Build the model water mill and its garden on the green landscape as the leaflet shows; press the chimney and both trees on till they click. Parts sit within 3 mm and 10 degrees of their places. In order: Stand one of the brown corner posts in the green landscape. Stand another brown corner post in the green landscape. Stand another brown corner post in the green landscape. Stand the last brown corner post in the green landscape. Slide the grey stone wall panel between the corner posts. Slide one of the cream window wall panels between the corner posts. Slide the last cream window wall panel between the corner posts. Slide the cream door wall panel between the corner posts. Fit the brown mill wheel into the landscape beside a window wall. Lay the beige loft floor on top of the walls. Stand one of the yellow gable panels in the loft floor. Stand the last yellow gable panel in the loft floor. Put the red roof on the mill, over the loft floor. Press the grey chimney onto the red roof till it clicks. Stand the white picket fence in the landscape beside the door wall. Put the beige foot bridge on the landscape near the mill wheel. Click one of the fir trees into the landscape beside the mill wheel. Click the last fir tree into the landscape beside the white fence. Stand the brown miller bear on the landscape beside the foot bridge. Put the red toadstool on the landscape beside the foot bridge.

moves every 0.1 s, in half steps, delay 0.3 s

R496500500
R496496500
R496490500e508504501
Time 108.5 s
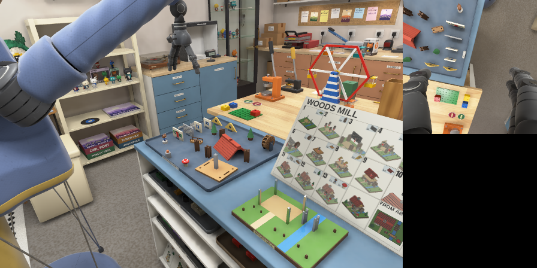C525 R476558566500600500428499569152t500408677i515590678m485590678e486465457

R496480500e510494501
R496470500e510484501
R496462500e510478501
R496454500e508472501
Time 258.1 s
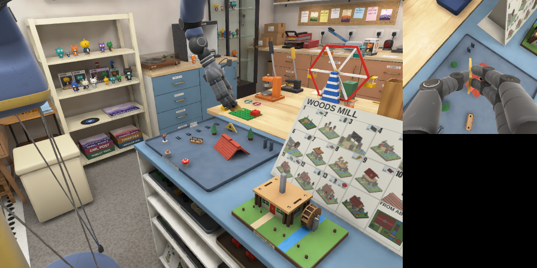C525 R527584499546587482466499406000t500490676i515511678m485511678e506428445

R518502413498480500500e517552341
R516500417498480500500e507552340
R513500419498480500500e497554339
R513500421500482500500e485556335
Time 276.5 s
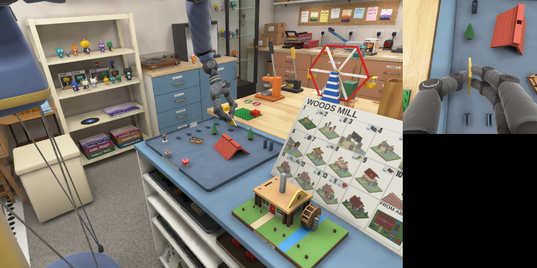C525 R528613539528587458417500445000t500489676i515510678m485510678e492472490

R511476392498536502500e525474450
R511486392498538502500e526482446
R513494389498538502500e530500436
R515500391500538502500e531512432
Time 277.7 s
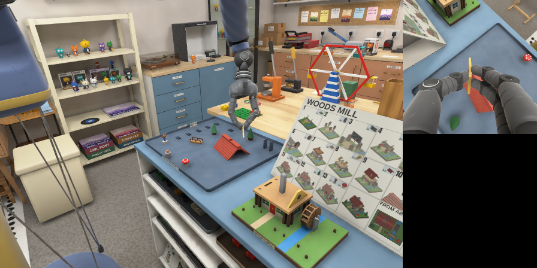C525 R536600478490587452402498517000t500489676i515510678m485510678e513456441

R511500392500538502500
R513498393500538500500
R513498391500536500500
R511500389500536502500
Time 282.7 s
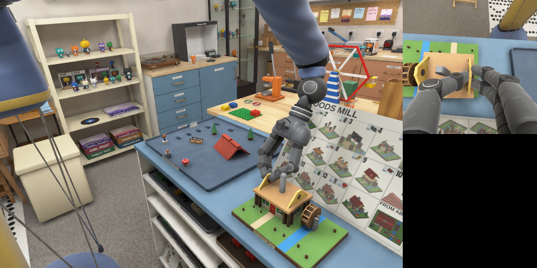C525 R545609406455586475444495583000t500489676i515510678m485511678e511466372

Rt500517492i500485493m500485493
R494498498t500508497i500493498m500493498
Rt500499500i500501500m500501500
Rt500498500i500502500m500502500
Rt500497500i500503500m500503500
Rt500497500i500503500m500503500
Ri500503500m500503500
Rt500498500
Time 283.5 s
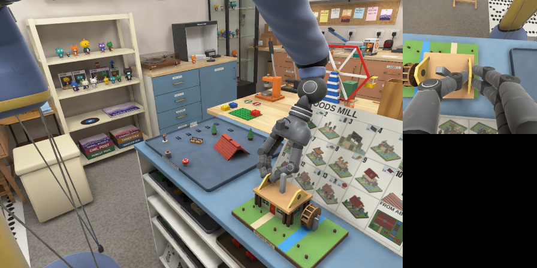C525 R545609406455586475444495583003t500487676i515512678m485513678e511466372

Rt500498500i500502500
Rm500501500
hold
R496482500t500499500
R496458500
R489448521500492498500
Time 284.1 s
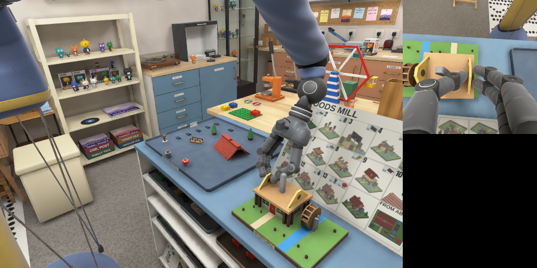C525 R545609406455586475444495583010t500483676i515516678m485516678e511466372

R481452551502482494500
R473470580507470490500
R467486598509462489500e516488563
R467498606511454489500e517490569
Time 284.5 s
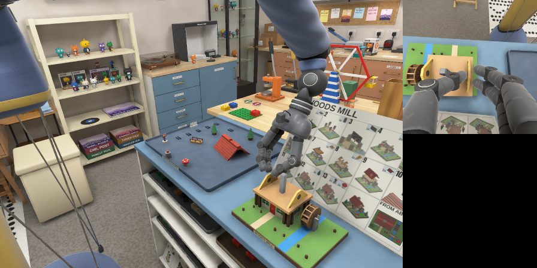C525 R545603407457586475443495582012t500482676i515516678m485516678e510463370

R467500608513450487500e516492567
R465502606517448487500e512494557
R465502604519446489500e511496553
R467502604521446491500e509498547
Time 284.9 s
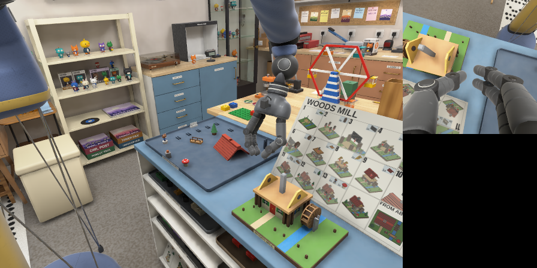C525 R540599427471591470423496563012t500482676i515516678m485516678e512458376

R467502604522446493500e508510537
R467500606524446496500e507528522
R467502604524446498500
R469504604522448497500e507538520
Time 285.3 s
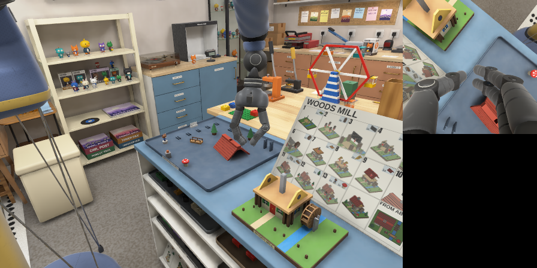C525 R534600449490596474404498529012t500482676i515516678m485516678e513455385

R469506604522452499500e506540526
R471510598518458503500
R474514588516464503500
R482522563512474503500
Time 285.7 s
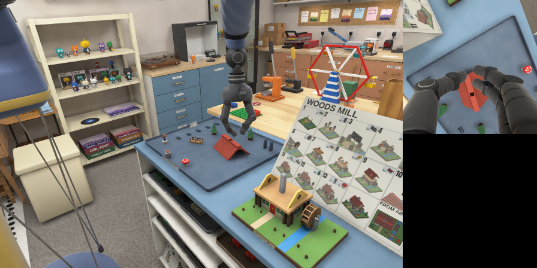C525 R528601472500599488401499489012t500482676i515516678m485516678e515458390

R490532529508484503500
R496526506506492500500
R496512498504498500500
hold
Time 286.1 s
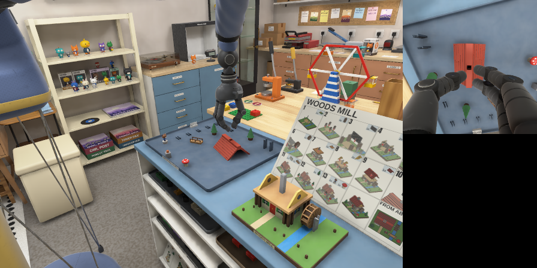C525 R524604490501600498407500463012t500482676i515516678m485516678e516462398

hold
R498508498t500498500i500502500m500502500
R498520494t500490500i500510500m500510500
R499528490500502500500m500510500e503546492
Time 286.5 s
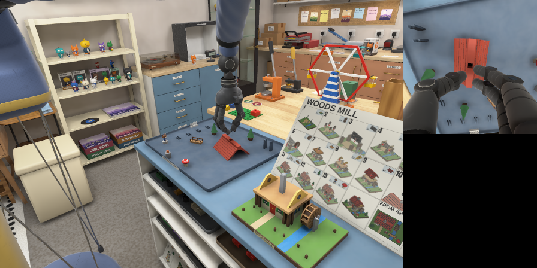C525 R523608491500600500408500460012t500482676i515516678m485516678e516464398

R501528492e501554492
R501526492e500538500
R498526496
R496524498
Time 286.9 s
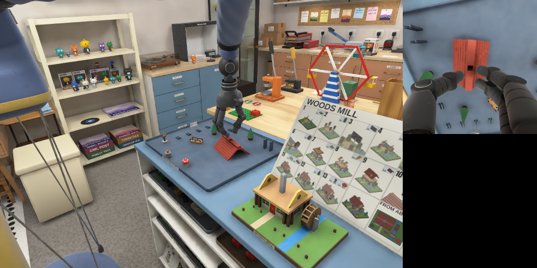C525 R524610490500600500408500460022t500477676i515521678m485521678e516468397

R496524498
R498512500
hold
hold
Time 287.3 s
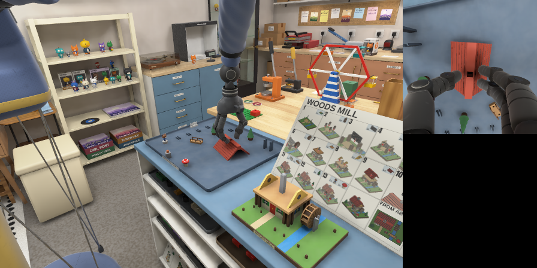C525 R524617489500600500408500461032t500472676i515526678m485526678e516472397

hold
Rt500504500i500494500m500495500
R496500500
Rt500504500m500495500
Rt500504500i500494500m500495500
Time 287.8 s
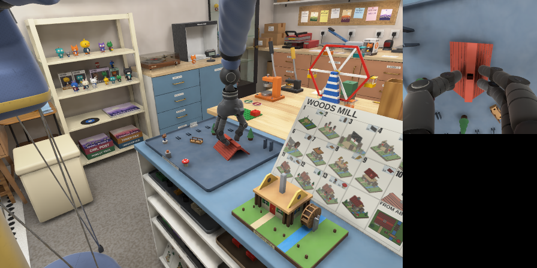C525 R524619489500600500408500461031t500472676i515526678m485526678e516473397

Rt500504500i500494500m500495500
Rt500504500i500494500m500495500
Rt500504501i500494500m500495500
Rt500499500i500499499m500494500
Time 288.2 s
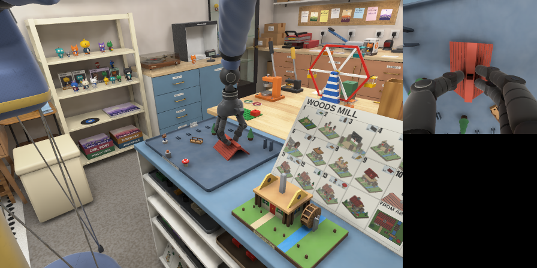C525 R524619489500600500408500461019t500477676i515519678m485520678e516473397

Rt500504498i500496498m500497498
Rt500512495i500490496m500492496
Rt500520492i500486495m500488495
Rt500520491i500485494m500487494
